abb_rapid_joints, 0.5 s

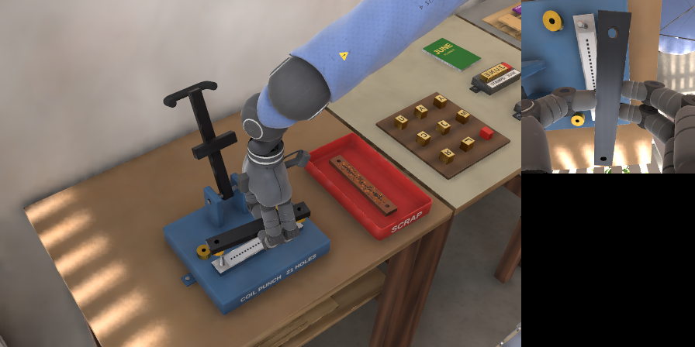R joints 138 3 -114 112 -51 37 30, 569 173 929, -1 1 -100, -99 15 1, 22, tips 0 -23 158, 15 21 160, -15 21 160. Torso joints 445. Camera -10 579 1779, 58 -40 -71, -57 -82 -1
MoveAbsJ [137.8,3.0,-113.9,111.6,-51.4,36.9,30.1], vmax, fine, tool0;
g_MoveTo 21.5;
Set_thumb [0.0,-22.8,157.6];
Set_index [15.2,21.3,159.6];
Set_middle [-15.2,21.2,159.8];
Set_torso [444.8];

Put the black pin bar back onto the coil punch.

MoveAbsJ [138.8,4.6,-115.9,114.2,-49.7,36.4,20.6], vmax, fine, tool0;
g_MoveTo 6.5;
Set_thumb [0.0,-5.0,147.3];
Set_index [15.2,5.4,152.1];
Set_middle [-15.2,5.6,151.8];
